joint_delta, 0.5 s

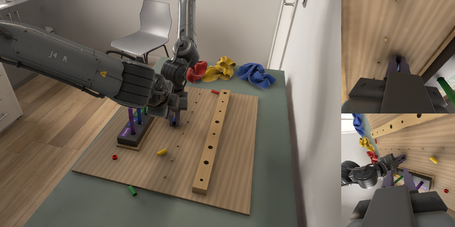R joints -23 40 -20 104 -55 -10 84, 197 -146 987, 0 71 -71, 0 -71 -71, 29. L joints 17 9 -88 67 -30 -55 35, 172 -12 822, 0 0 -100, -98 -19 0, 13. Torso joints 725. Base. Camera 397 -755 1426, -25 77 -59, 95 30 -1

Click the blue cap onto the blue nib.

R506502498515489492513500 L489531526565485467528487
